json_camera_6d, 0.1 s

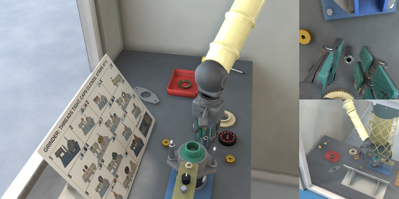R 176 117 966, 5 78 63, -79 -35 50, 30. Base. Camera 760, -5 -78 -63
{"arm": {"position": [0.176, 0.117, 0.966], "rotation": [-0.610, 0.522, -0.596, -0.790, -0.351, 0.502], "gripper": 0.030}, "base": [0.000, 0.000, 0.000]}

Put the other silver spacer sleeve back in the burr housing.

{"arm": {"position": [0.176, 0.119, 0.967], "rotation": [-0.611, 0.520, -0.597, -0.790, -0.353, 0.501], "gripper": 0.030}, "base": [0.000, 0.000, 0.000]}
